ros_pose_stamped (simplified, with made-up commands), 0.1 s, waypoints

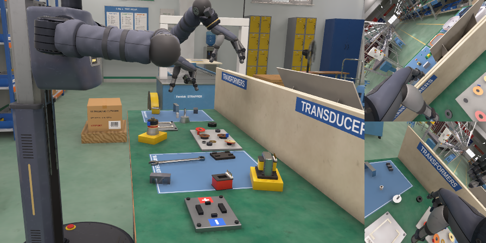R 453 101 164, 0 0 -100, 89 46 0, 71, tips 15 -12 123, 15 105 124, 6 43 74, -10 40 66, -22 39 60. L 617 89 283, 0 0 -100, -100 0 0, 96, tips 15 12 123, 21 -106 124, 4 -106 125, -13 -107 122, -28 -104 102. Base. Camera 463 -1218 358, -1 97 -24, 100 2 2
right_pose: {position: {x: 0.4531, y: 0.1008, z: 0.1643}, orientation: {x: -0.517, y: -0.856, z: 0.001, w: 0.001}}
right_gripper: {position: 0.0712}
right_thumb: {thumb_x: 0.0151, thumb_y: -0.0119, thumb_z: 0.1231}
right_index: {index_x: 0.0153, index_y: 0.1051, index_z: 0.1239}
right_middle: {middle_x: 0.0060, middle_y: 0.0434, middle_z: 0.0741}
right_ring: {ring_x: -0.0097, ring_y: 0.0399, ring_z: 0.0661}
right_little: {little_x: -0.0217, little_y: 0.0394, little_z: 0.0600}
left_pose: {position: {x: 0.6169, y: 0.0886, z: 0.2833}, orientation: {x: 0.707, y: -0.707, z: -0.001, w: 0.001}}
left_gripper: {position: 0.0960}
left_thumb: {thumb_x: 0.0151, thumb_y: 0.0120, thumb_z: 0.1231}
left_index: {index_x: 0.0211, index_y: -0.1057, index_z: 0.1242}
left_middle: {middle_x: 0.0040, middle_y: -0.1062, middle_z: 0.1253}
left_ring: {ring_x: -0.0125, ring_y: -0.1069, ring_z: 0.1215}
left_little: {little_x: -0.0281, little_y: -0.1044, little_z: 0.1022}
base: {forward: 0.0000, left: 0.0000, turn_left: 0.000}

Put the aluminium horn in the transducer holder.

right_pose: {position: {x: 0.4561, y: 0.1433, z: 0.1233}, orientation: {x: -0.517, y: -0.856, z: 0.001, w: 0.001}}
right_gripper: {position: 0.0483}
right_thumb: {thumb_x: 0.0151, thumb_y: 0.0036, thumb_z: 0.1248}
right_index: {index_x: 0.0153, index_y: 0.0892, index_z: 0.1238}
right_middle: {middle_x: 0.0059, middle_y: 0.0432, middle_z: 0.0746}
right_ring: {ring_x: -0.0098, ring_y: 0.0399, ring_z: 0.0666}
right_little: {little_x: -0.0214, little_y: 0.0385, little_z: 0.0608}
left_pose: {position: {x: 0.6166, y: 0.0885, z: 0.2835}, orientation: {x: 0.707, y: -0.707, z: -0.001, w: 0.000}}
base: {forward: 0.0001, left: 0.0000, turn_left: -0.001}
